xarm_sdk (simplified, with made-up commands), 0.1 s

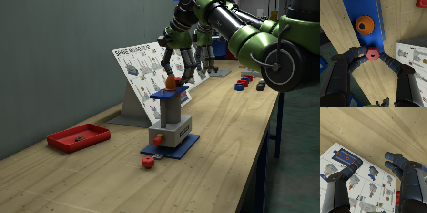R 615 -184 173, 0 0 -100, -86 52 0, 51, tips 0 -35 146, 12 33 147, -12 33 147. L 503 114 191, -1 0 -100, 100 -3 -1, 27, tips 0 22 145, 12 -24 147, -12 -20 146. Base. Camera -89 862 365, 64 -72 -26, -75 -66 -3
right.set_servo_cartesian([615.2, -184.5, 173.2, 179.7, -0.1, -121.2])
right.set_gripper_position(344)
right.move_thumb(0.0, -34.7, 145.7)
right.move_index(11.5, 33.5, 147.1)
right.move_middle(-11.5, 33.3, 147.1)
left.set_servo_cartesian([502.9, 114.2, 191.2, -179.5, 0.1, 88.2])
left.set_gripper_position(179)
left.move_thumb(0.0, 21.7, 144.9)
left.move_index(11.5, -23.7, 147.0)
left.move_middle(-11.5, -20.1, 146.4)
base.move(0.0, 0.0, 0.0)

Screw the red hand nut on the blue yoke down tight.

right.set_servo_cartesian([615.1, -183.9, 173.4, 179.8, -0.1, -121.2])
right.set_gripper_position(346)
right.move_thumb(0.0, -34.8, 145.7)
right.move_index(11.5, 33.6, 147.0)
right.move_middle(-11.5, 33.0, 147.1)
left.set_servo_cartesian([502.9, 116.5, 191.1, -179.4, 0.1, 88.2])
left.set_gripper_position(221)
left.move_thumb(0.0, 25.7, 144.9)
left.move_index(11.5, -27.7, 147.0)
left.move_middle(-11.5, -24.1, 146.4)
base.move(0.0, 0.1, 0.0)
